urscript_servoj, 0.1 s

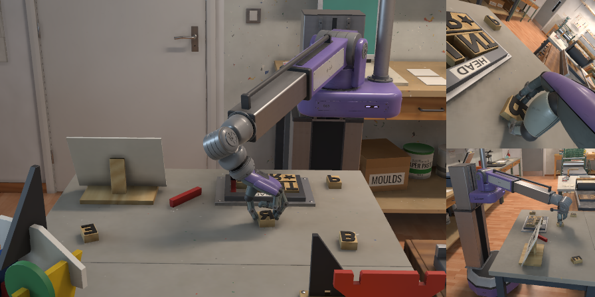R joints 27 82 301 32 -104 -124, 707 -240 24, 0 3 -100, -15 99 3, 36, tips 14 21 122, 24 71 123, 7 72 123, -9 31 78, -18 32 70. Torso joints 710. Base. Camera 2012 -267 673, -94 -6 -34, -6 100 0
servoj([0.4734, 1.4321, 0.301, 0.5506, -1.8230, -2.1623])
rq_move(157)
set_thumb([0.014, 0.021, 0.122])
set_index([0.024, 0.071, 0.123])
set_middle([0.007, 0.072, 0.123])
set_ring([-0.009, 0.031, 0.078])
set_little([-0.018, 0.032, 0.070])
set_torso([0.710])
set_base([0.000, 0.000, 0.0000])

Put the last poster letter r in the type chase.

servoj([0.4730, 1.4322, 0.302, 0.5508, -1.8230, -2.1620])
rq_move(204)
set_thumb([0.017, 0.037, 0.118])
set_index([0.023, 0.064, 0.121])
set_middle([0.006, 0.064, 0.120])
set_ring([-0.009, 0.030, 0.074])
set_little([-0.017, 0.031, 0.067])
